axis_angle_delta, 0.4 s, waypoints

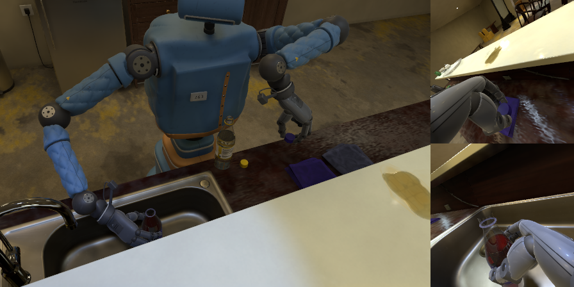R 509 -348 -23, -7 79 -61, 100 9 0, 58, tips 17 9 124, 27 82 125, 6 85 125, -15 79 121. L 534 81 280, 0 0 -100, -70 -71 0, 21, tips 18 -27 123, 25 -66 125, 6 -64 125, -14 -43 56. Camera 1040 -462 923, -61 35 -71, 41 91 10

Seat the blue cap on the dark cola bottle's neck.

right position: 0.0 0.0 0.6; rotation: 0.13 0.99 0.05 0.1; gripper: 3.7; thumb: 0.2 3.2 -0.6; index: -0.1 -1.7 -0.4; middle: 0.0 -1.2 -0.2; ring: 0.0 -0.3 -0.1
left position: 0.0 0.0 0.0; rotation: 0.78 -0.29 -0.56 0.2; gripper: 0.7; thumb: 0.3 -2.6 -0.9; index: -0.1 1.7 -0.5; middle: 0.0 1.3 -0.6; ring: 0.0 0.0 0.0
